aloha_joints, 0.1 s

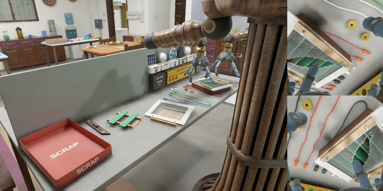R joints 30 87 -105 84 91 -74 -63, 752 -118 915, -2 4 -100, -45 89 4, 140, tips 0 -84 179, 141 0 162, 0 76 179, -146 0 157. L joints 42 78 -98 109 75 -84 6, 630 125 916, 1 -3 -100, -46 89 -4, 138, tips 0 83 179, 142 0 161, 0 -74 179, -146 0 157. Torso joints 362. Base. Camera -799 576 1397, 92 -1 -39, -2 -100 -3
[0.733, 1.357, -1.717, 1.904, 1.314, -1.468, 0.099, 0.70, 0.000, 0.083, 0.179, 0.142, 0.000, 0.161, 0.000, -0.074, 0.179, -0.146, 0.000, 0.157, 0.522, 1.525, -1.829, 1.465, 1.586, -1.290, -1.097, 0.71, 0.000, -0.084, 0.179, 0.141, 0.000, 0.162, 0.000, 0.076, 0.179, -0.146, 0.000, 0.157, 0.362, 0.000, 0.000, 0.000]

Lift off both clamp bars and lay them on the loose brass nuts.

[0.730, 1.348, -1.717, 1.902, 1.303, -1.457, 0.099, 0.61, 0.000, 0.075, 0.179, 0.146, 0.000, 0.157, 0.000, -0.062, 0.179, -0.146, 0.000, 0.157, 0.528, 1.515, -1.823, 1.471, 1.586, -1.279, -1.097, 0.62, 0.000, -0.076, 0.179, 0.146, 0.000, 0.157, 0.000, 0.064, 0.179, -0.146, 0.000, 0.157, 0.362, 0.000, 0.000, 0.000]
